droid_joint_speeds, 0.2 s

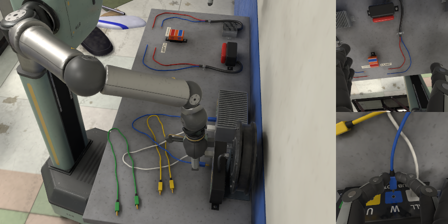R joints 103 31 -126 77 -58 17 35, 646 -252 899, 8 7 -99, -22 97 5, 5, tips 0 -11 143, 23 99 132, 0 12 146, -23 103 128. L joints -29 143 38 96 -79 43 -138, 520 326 1192, 0 0 -100, 0 -100 0, 126, tips 0 76 145, 23 -74 147, 0 -74 147, -23 -74 147. Torso joints 746. Base. Camera 797 -947 1899, -23 64 -73, 94 35 1

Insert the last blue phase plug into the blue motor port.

[0.00, 0.01, -0.01, -0.03, 0.04, 0.01, -0.09, 1.00, 0.000, 0.000, 0.000, 0.000, 0.000, 0.000, 0.000, 0.000, 0.000, 0.000, 0.000, 0.000, 0.00, 0.00, 0.00, 0.00, 0.00, 0.00, 0.00, 0.00, 0.000, 0.000, 0.000, 0.000, 0.000, 0.000, 0.000, 0.000, 0.000, 0.000, 0.000, 0.000, 0.000, 0.000, 0.000, 0.00]
